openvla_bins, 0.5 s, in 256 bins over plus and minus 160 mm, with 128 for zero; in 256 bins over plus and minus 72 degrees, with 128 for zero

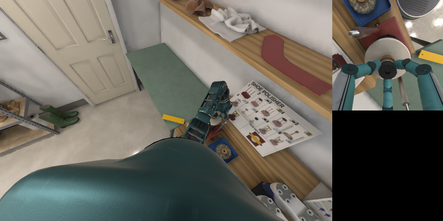R 342 27 770, 0 52 86, -86 -43 27, 31, tips 0 -24 152, 21 12 152, -21 12 152. Camera 929, 0 -51 -86

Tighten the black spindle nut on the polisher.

129 128 127 129 141 149 29 128 128 128 128 128 128 128 128 128
